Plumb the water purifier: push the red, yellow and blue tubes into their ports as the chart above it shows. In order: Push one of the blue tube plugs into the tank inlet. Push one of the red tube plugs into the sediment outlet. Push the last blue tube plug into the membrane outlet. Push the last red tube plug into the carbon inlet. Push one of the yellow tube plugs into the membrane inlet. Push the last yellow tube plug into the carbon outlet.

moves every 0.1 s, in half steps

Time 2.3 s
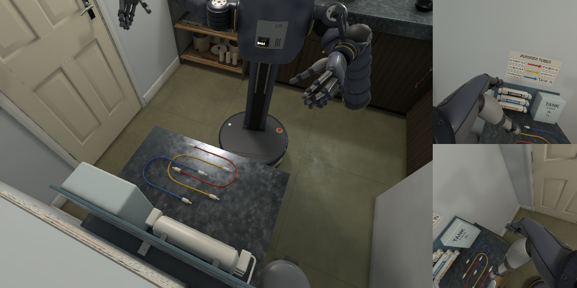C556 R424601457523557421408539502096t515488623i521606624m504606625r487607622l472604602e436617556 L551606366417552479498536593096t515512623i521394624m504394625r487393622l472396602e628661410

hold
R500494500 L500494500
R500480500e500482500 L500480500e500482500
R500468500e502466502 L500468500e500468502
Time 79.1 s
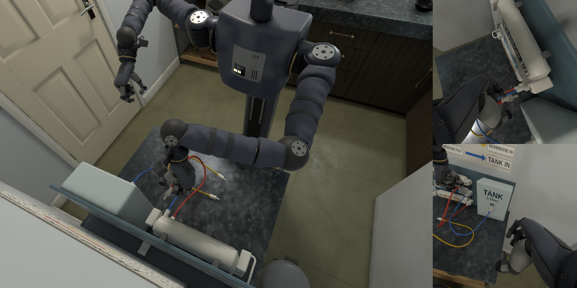C556 R418655411531591472449491415020t516522606i517571608m506544574r490540566l479539559e426611525 L457663319437577489425443533003t518466606i518443608m507454562r490456555l478458550e544631331

hold
hold
L500500500
hold
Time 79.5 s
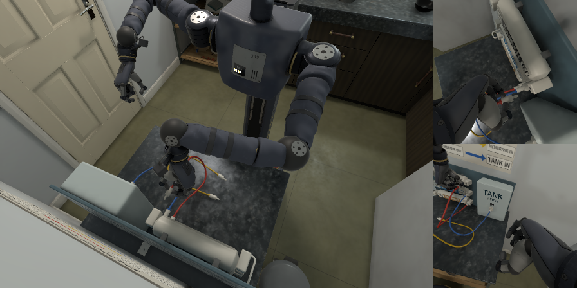C556 R418655411531591472449491415020t516522606i517571608m506544574r490540566l479539559e426611525 L457663319437577489425443534003t518466606i518443608m507454562r490456555l478458550e544631331

L500500498
L497500492502500500500
L495500486502498500500
L493500482502496500500
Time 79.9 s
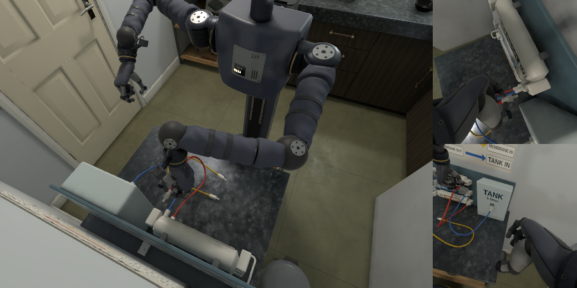C556 R418655411531591472449491415020t516522606i517571608m506544574r490540566l479539559e426611525 L456664317437577490425443532003t518466606i518443608m507454562r490456555l478458550e544631331

L493500480502496500500
L493498480502498500500
L493498482502498500500
L495500486
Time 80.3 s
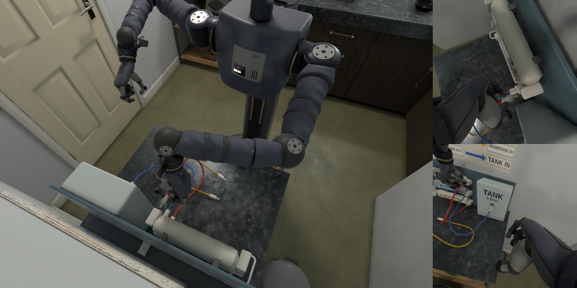C556 R418655411531591472449491415020t516522606i517571608m506544574r490540566l479539559e426611525 L454663313437577490424442530003t518466606i518443608m507454562r490456555l478458550e541630332

L495500488
L495500488
L497500488500498498500
L497500490502496498500
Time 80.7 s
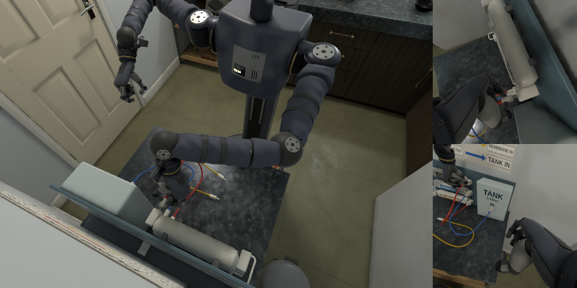C556 R418655411531591472449491415020t516522606i517571608m506544574r490540566l479539559e426611525 L453663310438578489423443529003t517466606i518443608m507454562r490456555l478458550e540629332

L495500492504494498500t502486492i504516489m500501501r500500501
L495500490506492498500t503483490i505519486
Lt503480488i505521484
Lt504477486i506523482
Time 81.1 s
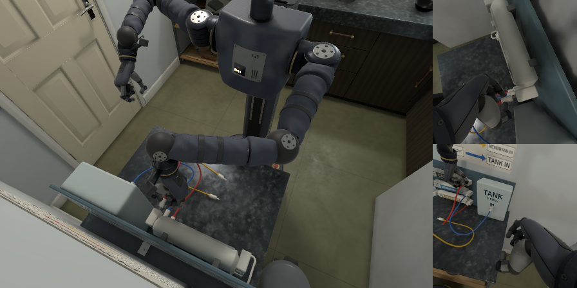C556 R418655412531591472449491415020t516522606i517571608m506544574r490540566l479539559e426611525 L453663310440579489421443524002t517466606i519443608m507455563r490456556l478458551e538628334

L499502492500498500500t504475483i506525479
Lt505472481i507527477
hold
hold
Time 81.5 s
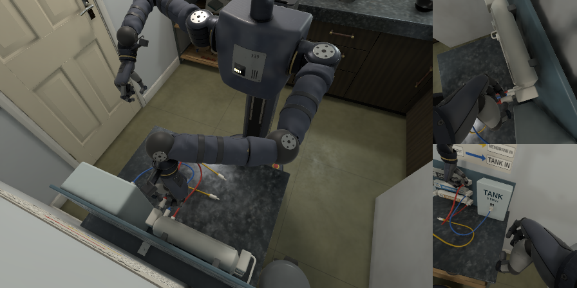C556 R418655412531591472449491415020t516522606i517571608m506544574r490540566l479539559e426611525 L453663310440579489421443524002t517465606i518443608m507455563r490456556l478458551e537628334

Li507527476
L497502490502498500500
L495500486506492498500
L493498482508488497500
